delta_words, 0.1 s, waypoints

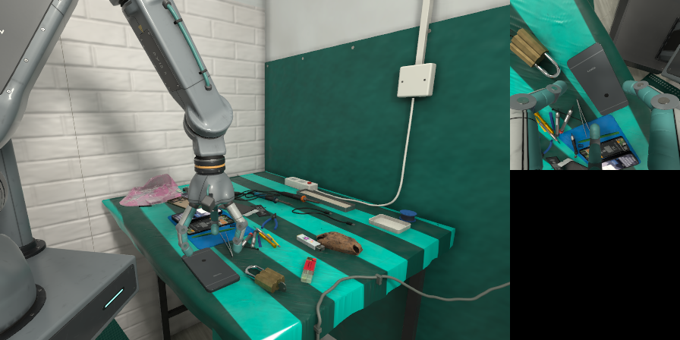R -89 269 508, 0 100 0, -91 0 41, 92, tips 0 -54 147, 47 27 147, -47 27 147. Camera 1077, 0 22 97, 100 1 0

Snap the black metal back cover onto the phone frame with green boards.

R right 2 down 37 tipaway 0 open 1t500500500i500500500m499500500
